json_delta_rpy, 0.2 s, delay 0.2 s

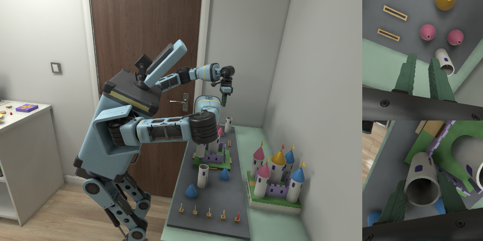R 412 -49 1019, 0 0 -100, 81 58 0, 42. L 577 285 1113, 0 0 -100, -2 100 0, 19. Base. Camera 258 -1063 1570, 4 92 -40, 100 -2 5

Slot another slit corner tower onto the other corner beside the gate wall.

{"right": {"position": {"x": -0.1, "y": 0.1, "z": -4.7}, "grip": 0.35}}
